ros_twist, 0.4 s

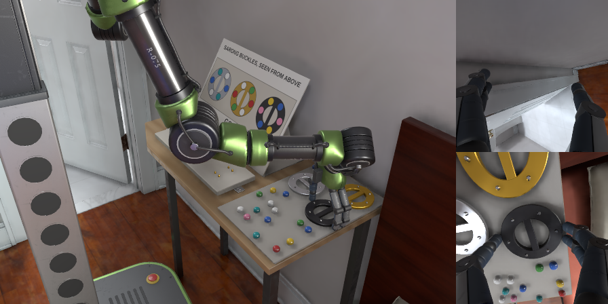R 503 -333 20, 0 0 -100, -5 -100 0, 98, tips 0 -58 145, 12 56 146, -12 58 146. L 451 762 259, 42 63 -66, -16 -66 -73, 126, tips 0 75 145, 12 -74 147, -12 -74 147. Base. Camera -102 -991 749, 38 75 -54, 89 -45 -1

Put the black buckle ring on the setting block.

right_twist: {linear: {x: 0.001, y: 0.000, z: 0.022}, angular: {x: 0.00, y: 0.00, z: 0.00}}
right_gripper: {position: 0.081}
right_thumb: {thumb_x: 0.000, thumb_y: 0.006, thumb_z: 0.000}
right_index: {index_x: 0.000, index_y: -0.005, index_z: 0.000}
right_middle: {middle_x: 0.000, middle_y: -0.005, middle_z: 0.000}
left_twist: {linear: {x: 0.000, y: 0.000, z: 0.000}, angular: {x: 0.00, y: 0.00, z: 0.00}}
left_gripper: {position: 0.126}
left_thumb: {thumb_x: 0.000, thumb_y: 0.000, thumb_z: 0.000}
left_index: {index_x: 0.000, index_y: 0.000, index_z: 0.000}
left_middle: {middle_x: 0.000, middle_y: 0.000, middle_z: 0.000}
cmd_vel: {linear: {x: 0.000, y: 0.000}, angular: {z: 0.000}}
